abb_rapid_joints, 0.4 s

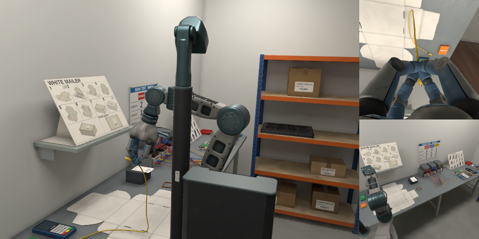R joints -61 -27 -29 114 -14 78 -42, 122 407 351, -4 29 -96, -79 57 20, 0, tips 0 -7 156, 9 0 157, 0 7 157, -10 0 157. Torso joints 583. Base. Camera -843 -116 731, 92 34 -20, 35 -94 3
MoveAbsJ [-60.8,-26.6,-28.6,113.8,-13.6,77.9,-41.9], vmax, fine, tool0;
g_MoveTo 0.0;
Set_thumb [0.0,-7.4,156.5];
Set_index [9.4,0.0,157.2];
Set_middle [0.0,7.5,157.5];
Set_ring [-9.5,0.0,157.3];
Set_torso [582.6];
Set_base [0.0,0.0,0.0];

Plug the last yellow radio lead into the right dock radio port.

MoveAbsJ [-41.9,-52.0,-31.7,96.1,-19.4,87.6,-27.3], vmax, fine, tool0;
Set_thumb [0.0,28.5,127.3];
Set_index [-39.8,0.0,106.3];
Set_middle [0.0,-42.4,104.5];
Set_ring [39.8,0.0,106.2];
